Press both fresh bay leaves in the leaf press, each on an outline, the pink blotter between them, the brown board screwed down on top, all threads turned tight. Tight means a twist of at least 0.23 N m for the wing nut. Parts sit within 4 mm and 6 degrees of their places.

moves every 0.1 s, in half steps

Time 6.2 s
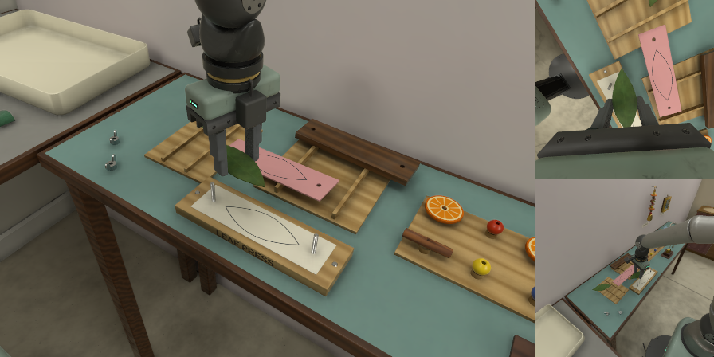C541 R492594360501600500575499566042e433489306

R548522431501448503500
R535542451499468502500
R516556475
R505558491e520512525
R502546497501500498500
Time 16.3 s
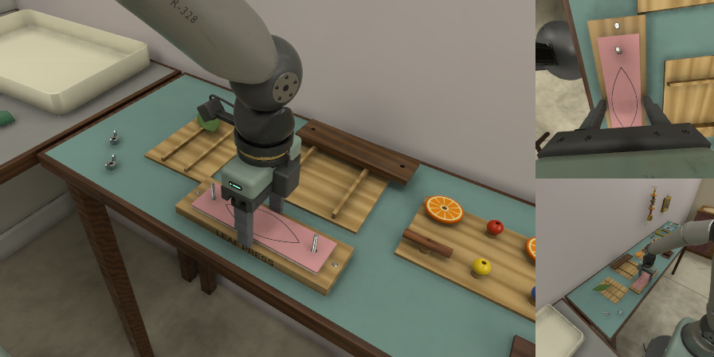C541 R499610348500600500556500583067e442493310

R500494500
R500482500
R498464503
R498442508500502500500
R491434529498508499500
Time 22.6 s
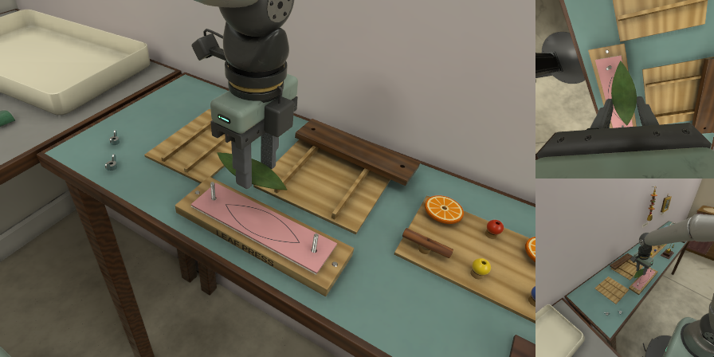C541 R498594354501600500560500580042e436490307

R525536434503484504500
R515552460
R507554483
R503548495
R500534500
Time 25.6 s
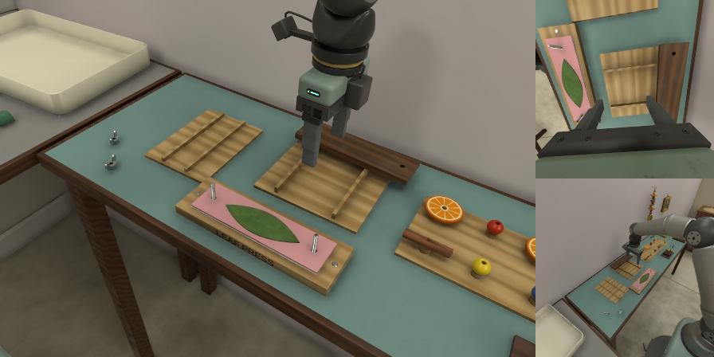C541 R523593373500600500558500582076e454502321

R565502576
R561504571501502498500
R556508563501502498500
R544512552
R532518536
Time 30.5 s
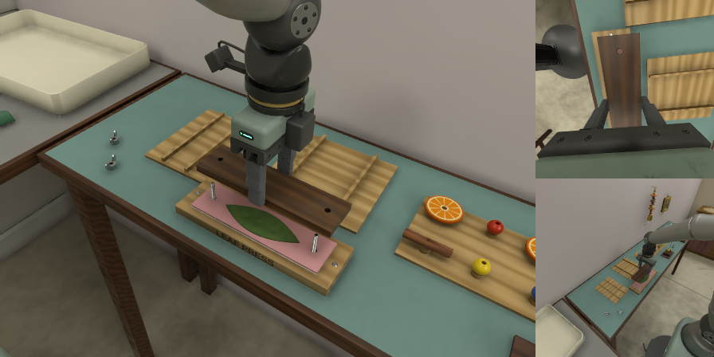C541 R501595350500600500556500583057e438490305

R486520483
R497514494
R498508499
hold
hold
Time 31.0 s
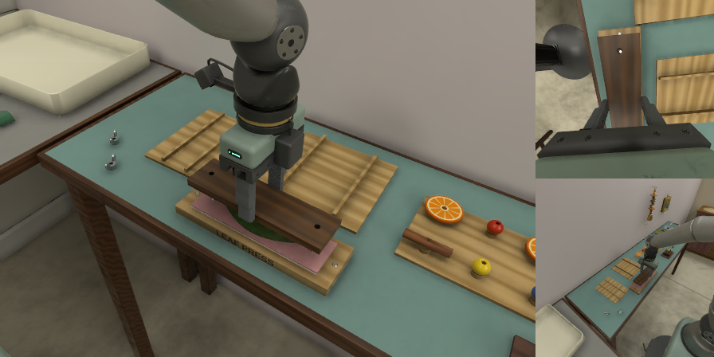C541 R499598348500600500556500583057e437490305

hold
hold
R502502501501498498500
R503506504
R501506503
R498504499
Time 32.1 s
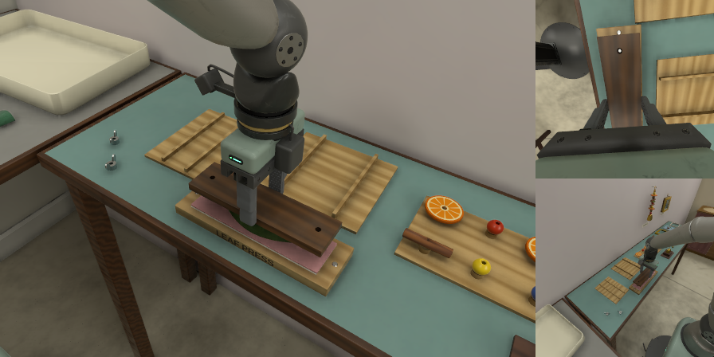C541 R499600348500600500555500583057e438490305

R499504502
R499508502
R500512500
R500516500
R498520499
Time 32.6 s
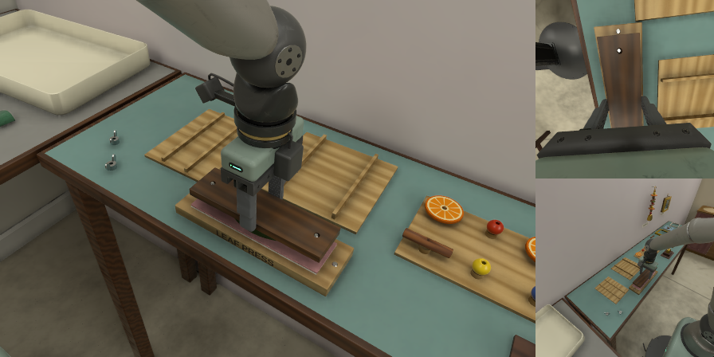C541 R499604348500600500556500583057e439491306

R500520500
R500516500
R500510500
R500506500
hold
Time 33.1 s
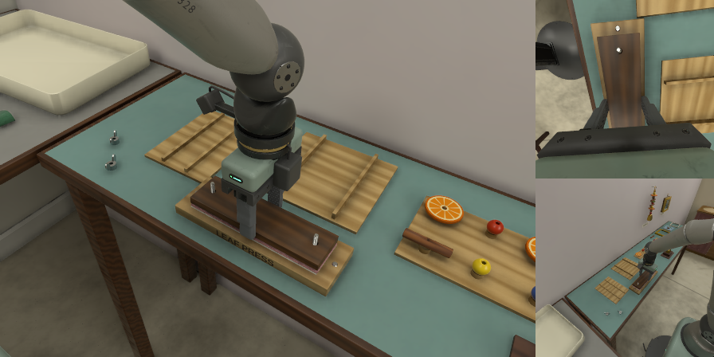C541 R499607348500600500555500583057e441492308

hold
hold
R500500500500500500510
hold
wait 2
R500494500
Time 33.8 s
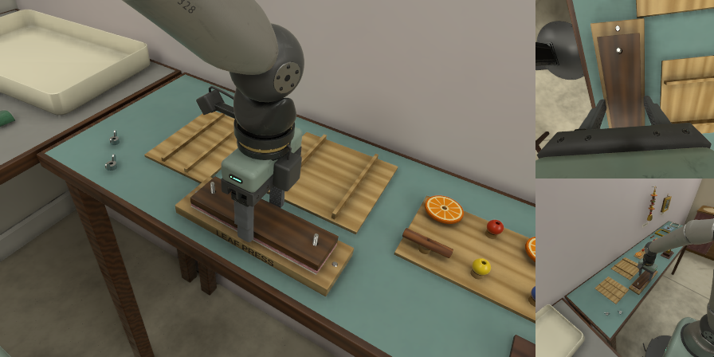C541 R499607348500600500555500583067e441492308

R500484500
R495468502500502500500
R487448507500506500500
R466442520500518500500
R437454536499536502500
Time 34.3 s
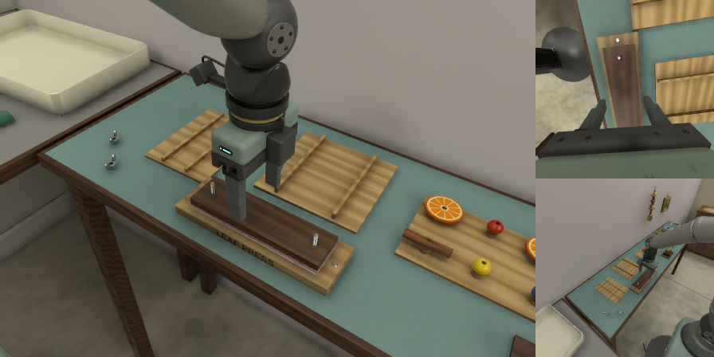C541 R496597350501600501561499579067e435489304

R417470545499548502463
R411486549500552500500
R407496551500554500500
R407500551500556500500
R407500551500556500500
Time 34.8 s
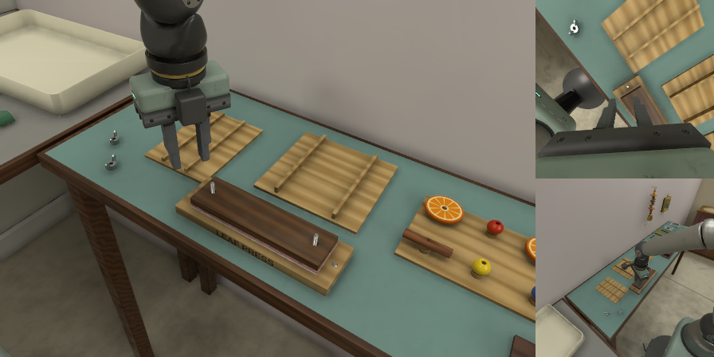C541 R471593364501600500591499541030e425487302

R407500551499554502500
R407502551499554502500
R407504551500556500500
R414512548502552501500
R420524545502544501500
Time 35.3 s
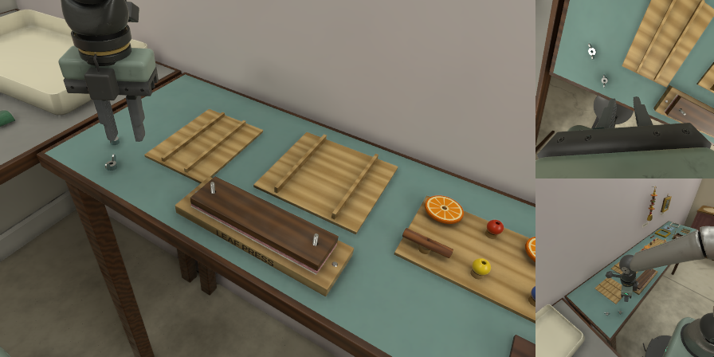C541 R446594378500600500600500491030e421488305

R438534534500532500500
R462542522500518500500
R483540509
R494530503
R497516501
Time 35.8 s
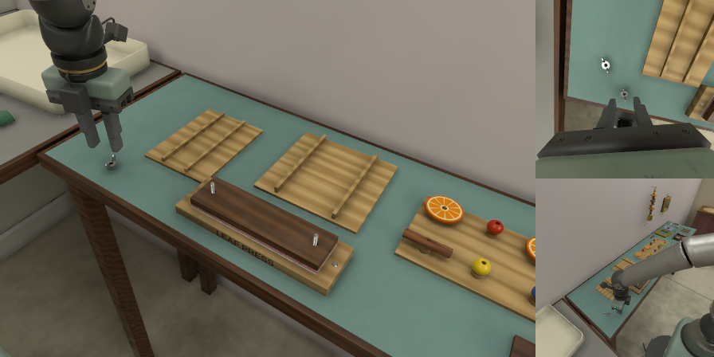C541 R436604383500600500597499476030e421490314

R500506500
hold
hold
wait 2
R502512501500498500496
R502524501500496500500
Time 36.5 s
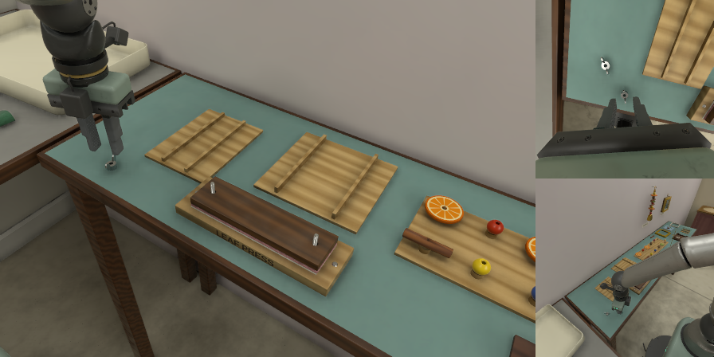C541 R436606383500600500597500476026e422490315

R500534500500496500500
R500536500500496500500
R500528500
R500518500
hold
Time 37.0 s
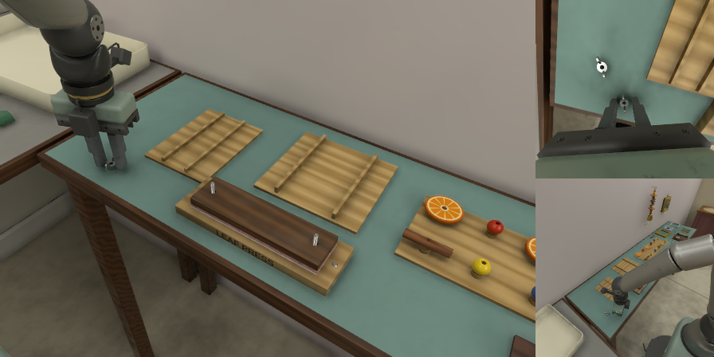C541 R437613383500600500598500479026e423492320

R500502500
R500500500500500500483
hold
hold
hold
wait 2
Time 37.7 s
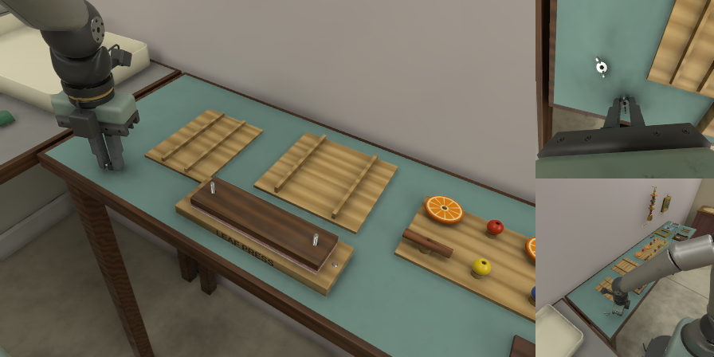C541 R437614383500600500598500479015e423492320

R500490500
R500476500
R501456498500498500500
R506440497500494500500
R519434490500484500500
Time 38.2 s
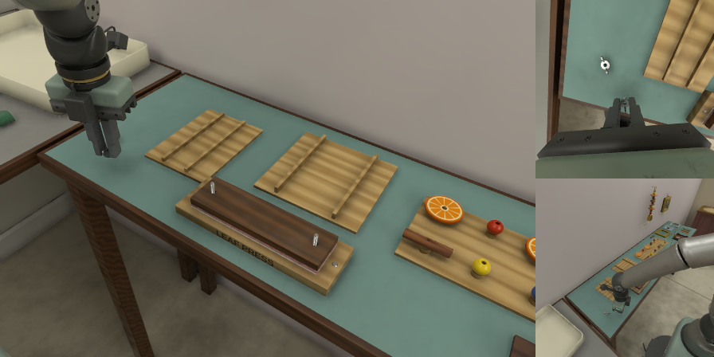C541 R437605383500600500598500481015e422490314

R535436483500474500500
R551452474500468500500
R561470468500464500500
R567484466500464500500
R568492465498464499500
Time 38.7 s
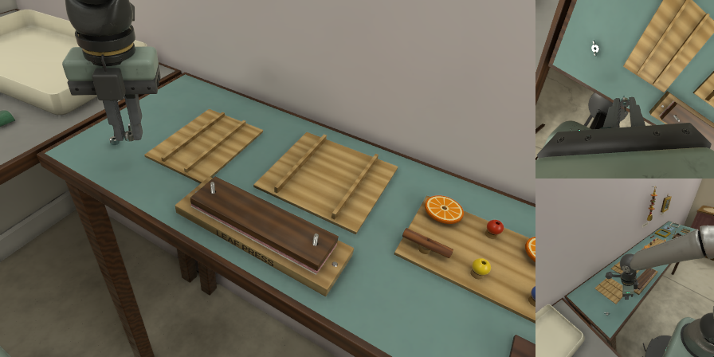C541 R451593376500600500599500511015e422487304

R568498465498464499500
R567500466500466500500
R570502466500466500500
R570502466500466500500
R567506466500468500500
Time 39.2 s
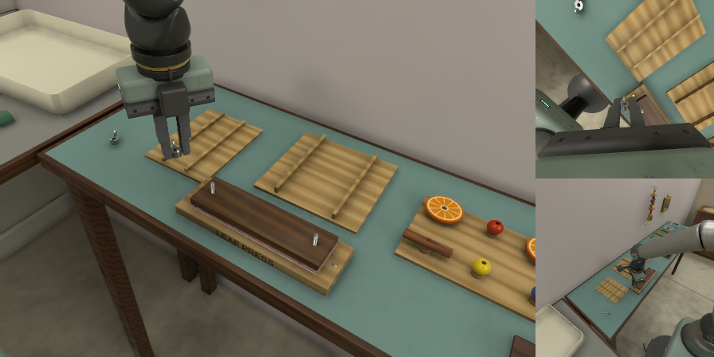C541 R470593366500600500590500543015e426487303

R561510468500472500500
R549520474500482500500
R532526484
R517522491499498497500
R505516498
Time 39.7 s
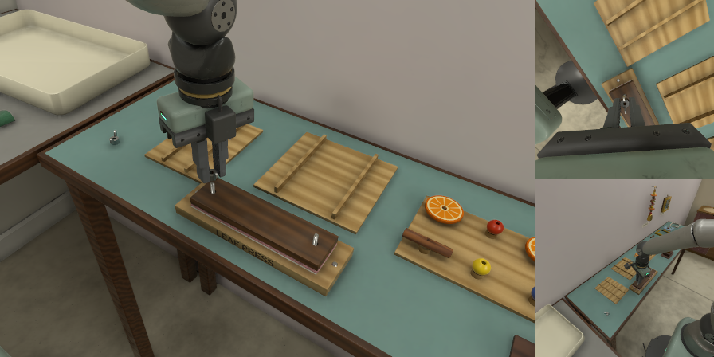C541 R481598360500600500583500555015e431489305

R500508500500500500500
R499504502
hold
hold
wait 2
R501504503
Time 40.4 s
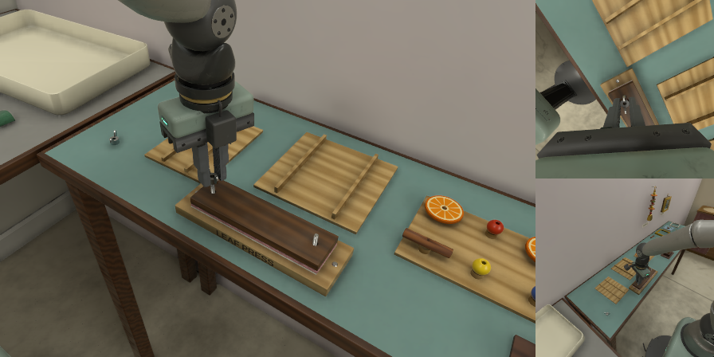C541 R481599360500600500583500556015e431489306

R501508503
R498506503
R493504501
R493504496
R498504492
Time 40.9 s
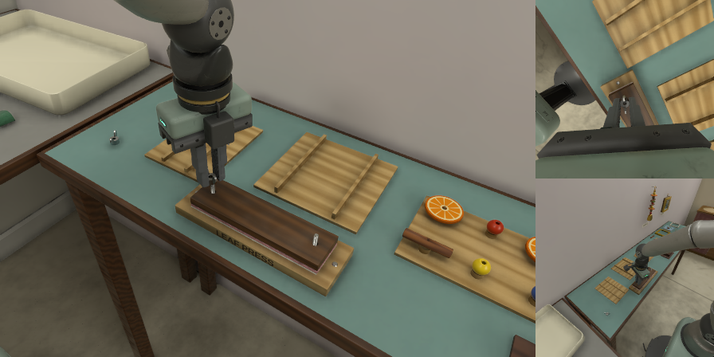C541 R481600361500600500583500555015e431489306

R505504491
R507504495
R506504501500502500500
R503504506500506500500
R501504507498514499500
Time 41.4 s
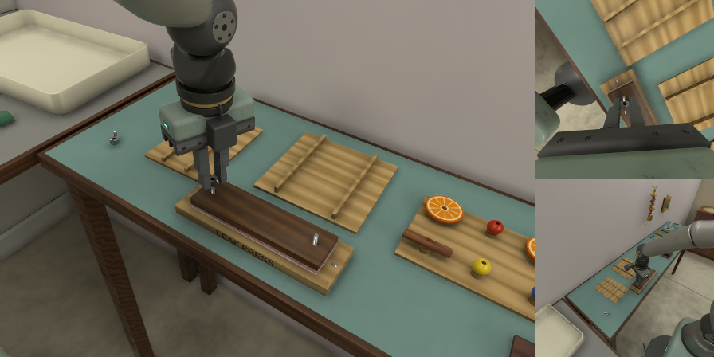C541 R481601360500600500584500554015e432489306

R498502503501524498500
R499504502501532498500
R499506502500536500500
R500508500500536500500
R500510500503532499500
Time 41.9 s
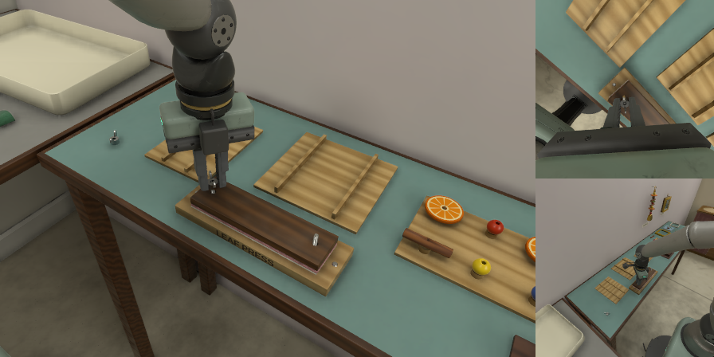C541 R481602360500600499596500527015e432490307

R500512500502524501500
R500512500500512500500
R499510502
hold
hold
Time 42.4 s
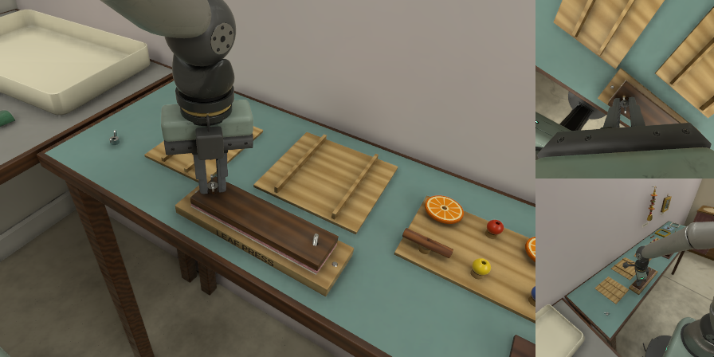C541 R481604360500600500599500517015e432490308

R499504502500500500521
R502502505
R508498523
R515498538e510510531
R533500532
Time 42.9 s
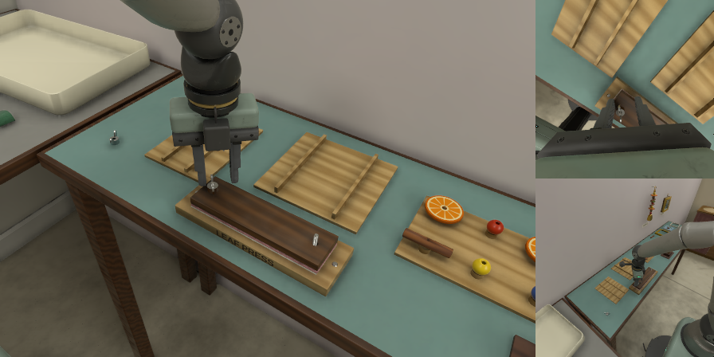C541 R484604366500600500599500517036e434491312

R548500513
R544498483
R528500463
R508500449
R493500450
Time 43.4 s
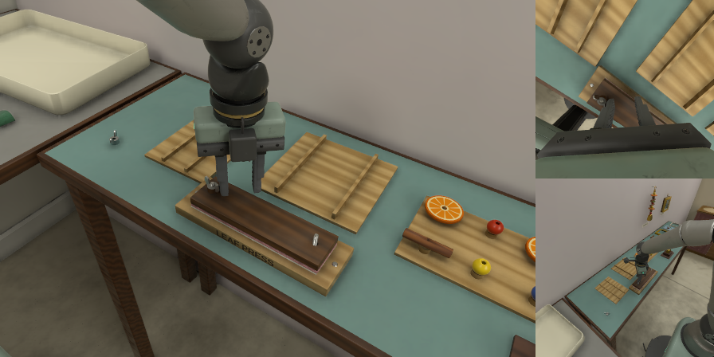C541 R491604358500600500599500516036e437492311

R469498469
R453500490
R458500518
R475500541
R495500550
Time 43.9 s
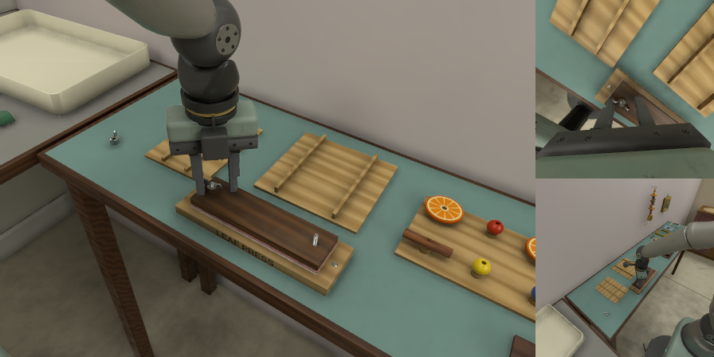C541 R483604361500600500599500517036e432490309

R510500547
R532500529
R546500508
R541500480
R525500459
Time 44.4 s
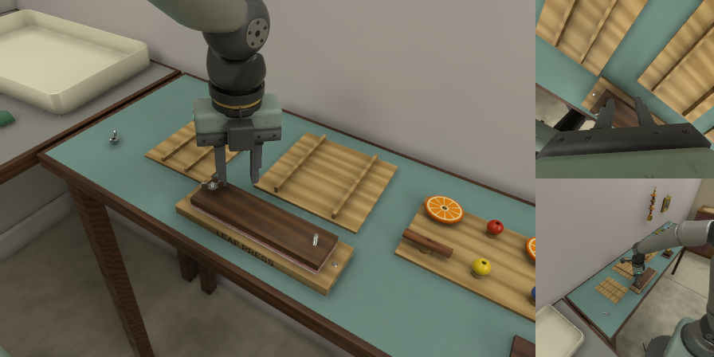C541 R491604364500600500599500517036e437492314

R503500449
R485500453
R465500473
R454500497
R461500521
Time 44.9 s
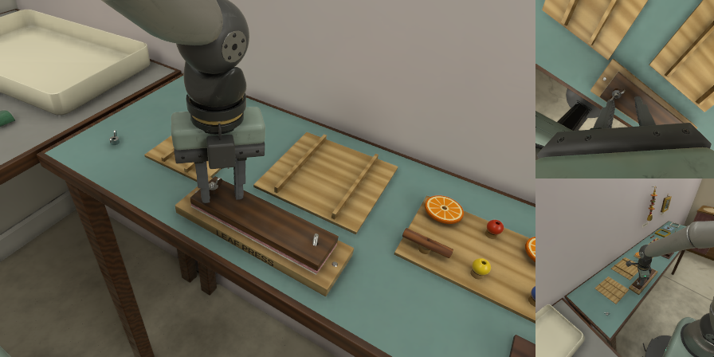C541 R484604357500600500599500516036e433490307

R479500541
R499500550
R516500546
R536500525
R548500500
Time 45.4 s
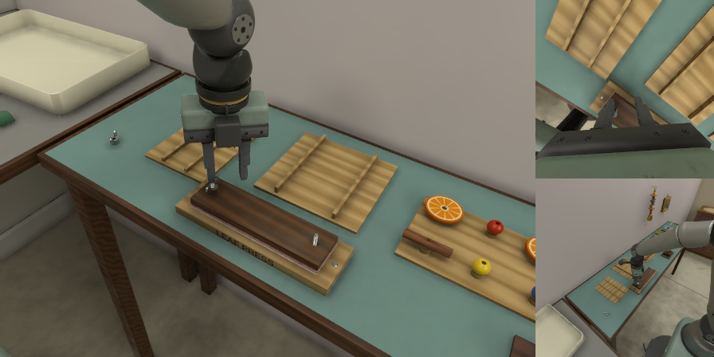C541 R488604366500600500599500517036e436492313

R540500474
R519500458
R497500452
R479500456
R462500479
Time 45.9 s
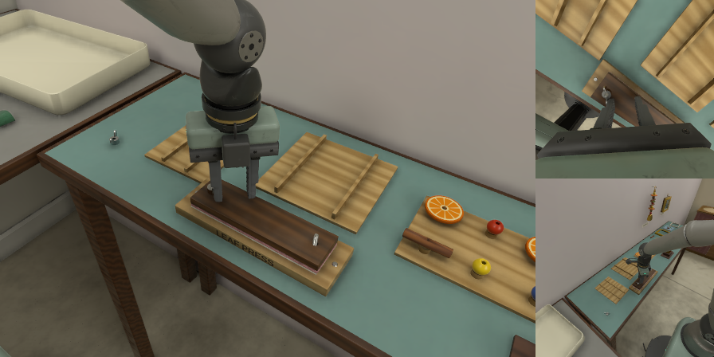C541 R488604356500600500599500516036e435490309

R453500501
R464500528
R483500543
R505500549
R523500540
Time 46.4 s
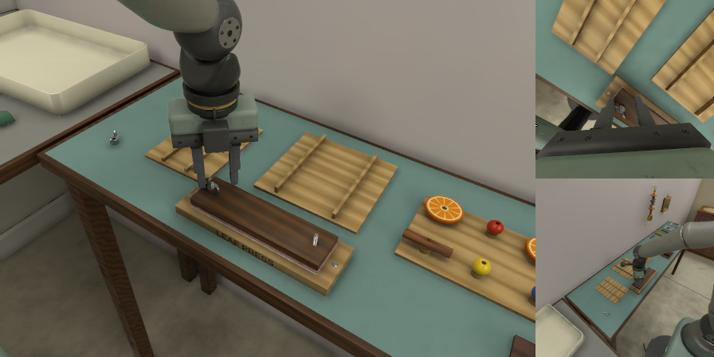C541 R484604365500600500599500517036e434491311

R540500518
R547500494
R535500469
R515500456
R492500452
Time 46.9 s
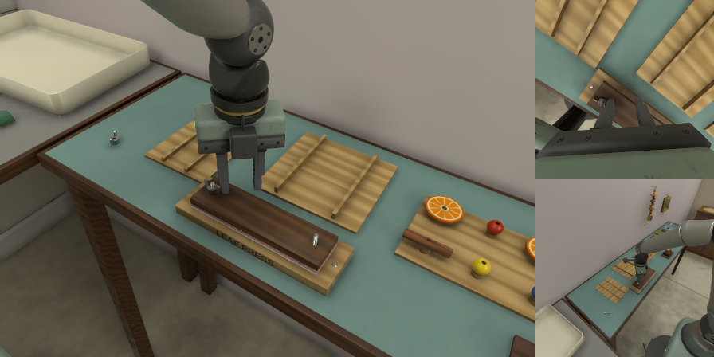C541 R491604359500600500599500516036e437492312

R474500460
R458500486
R455500511
R465500533
R486500545
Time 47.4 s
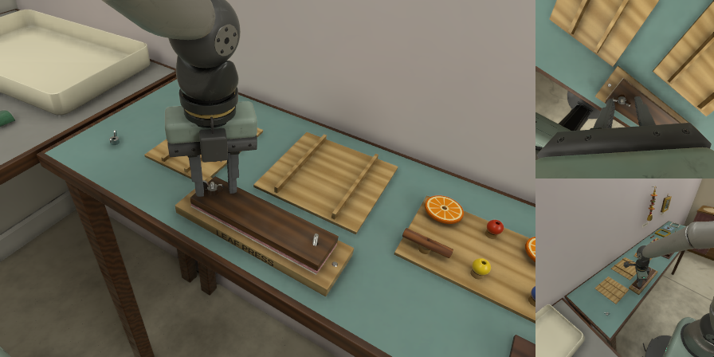C541 R482604361501600500599499517036e433490308

R511500545
R531500535
R543500510
R543500489
R528500486
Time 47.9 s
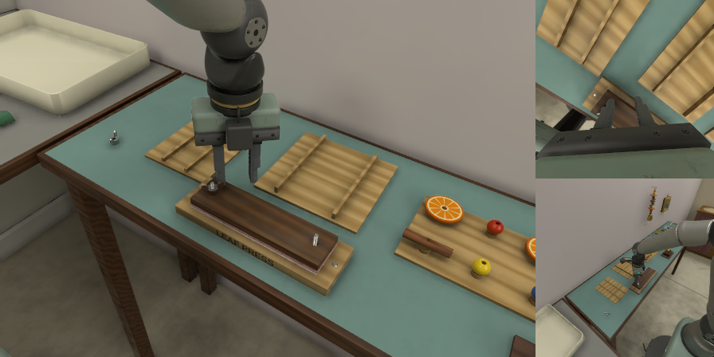C541 R491604365500600500599500516036e438492313

R510500494
hold
hold
hold
hold
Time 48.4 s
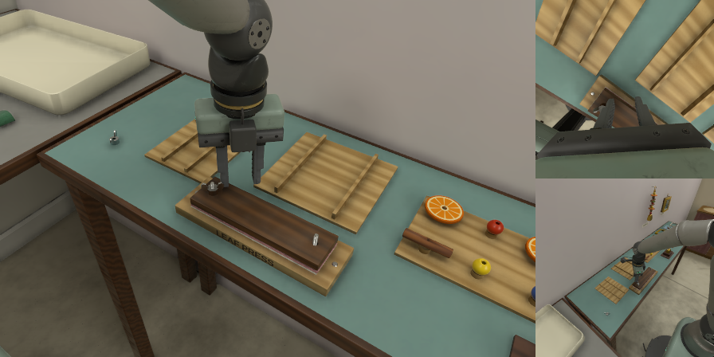C541 R491604364500600500599500516036e438493313

R500490500
R499478502
R489464508
R473456515
R448460531500504500500
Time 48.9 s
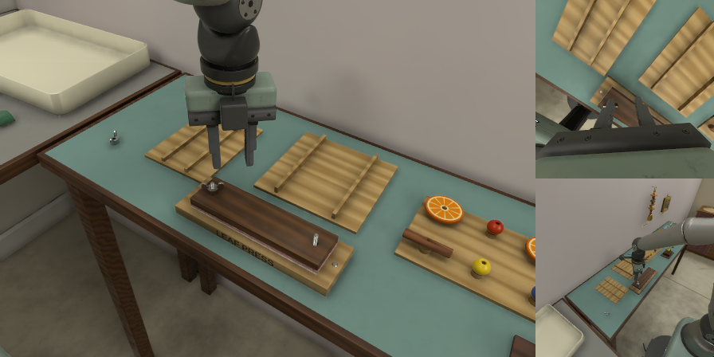C541 R487595367500600500599500516036e435491310

R429474545500506500494
R418488553500506500500
R415496553500508500500
R413500552500508500500
R413500552499508502500
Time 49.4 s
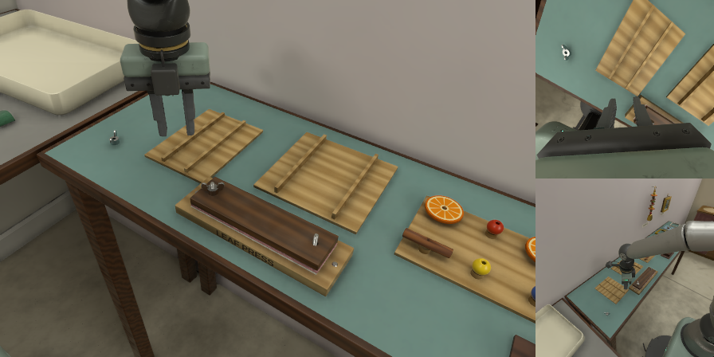C541 R464593381501600500600499509030e428490311

R415500553499508502500
R415502553500508500500
R413504552502508501500
R416508552502506501500
R424520547500506500500
